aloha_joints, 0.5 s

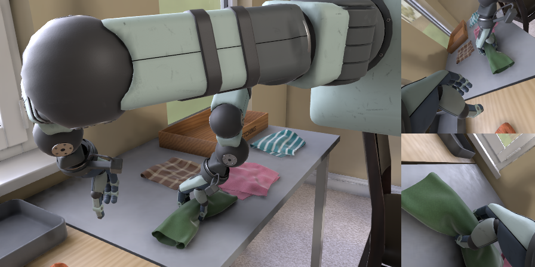R joints 86 -18 51 92 66 41 22, 400 69 753, 1 -1 -100, 100 5 1, 26, tips 13 19 105, 18 57 106, 3 58 105, -11 58 102. L joints 94 73 70 106 42 -16 -118, 441 282 872, -1 0 -100, -45 89 1, 40, tips 12 -13 104, 18 -66 105, 3 -65 106, -10 -66 102. Torso joints 743. Base. Camera -70 687 1223, 55 -77 -33, -82 -57 -4
[1.645, 1.272, 1.221, 1.845, 0.738, -0.271, -2.054, 0.49, 0.012, -0.013, 0.104, 0.018, -0.066, 0.105, 0.003, -0.065, 0.106, -0.010, -0.066, 0.102, 1.496, -0.308, 0.887, 1.605, 1.150, 0.719, 0.382, 0.32, 0.013, 0.019, 0.105, 0.018, 0.057, 0.106, 0.003, 0.058, 0.105, -0.011, 0.058, 0.102, 0.743, 0.000, 0.000, 0.000]

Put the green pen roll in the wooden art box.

[1.645, 1.270, 1.221, 1.842, 0.738, -0.273, -2.054, 0.50, 0.012, -0.013, 0.105, 0.018, -0.066, 0.105, 0.003, -0.065, 0.106, -0.010, -0.067, 0.102, 1.491, -0.311, 0.882, 1.599, 1.146, 0.723, 0.379, 0.07, 0.012, 0.026, 0.105, 0.018, 0.050, 0.105, 0.003, 0.053, 0.105, -0.011, 0.050, 0.102, 0.742, 0.000, 0.000, 0.000]
